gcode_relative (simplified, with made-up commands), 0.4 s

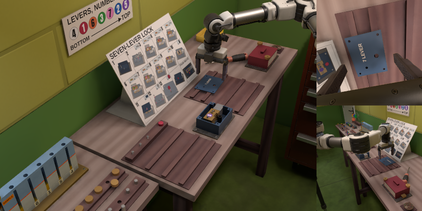R 714 -17 52, 0 1 -100, -99 -16 0, 104. Base. Camera 15 1150 882, 52 -61 -59, -78 -63 -4

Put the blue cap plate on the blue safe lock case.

G91 G1 X2.9 Y0.2 Z-28.8
